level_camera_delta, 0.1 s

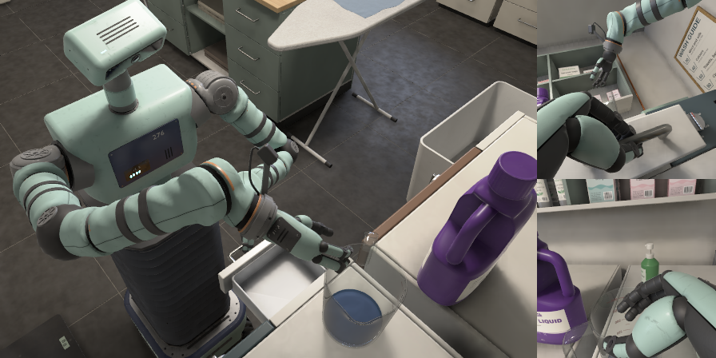R 99 548 356, 68 64 35, 50 -7 -86, 29, tips 12 18 104, 18 60 106, 3 60 105. L -48 820 516, -1 32 -95, -27 91 31, 0, tips 13 -34 103, 17 -40 104, 5 -36 101. Camera 1954, 0 75 66, 100 0 0

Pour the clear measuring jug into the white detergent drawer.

R503514503500500500489t502510498i500492499m500497499 L500497502501500500500t505467480i498521487m499503498
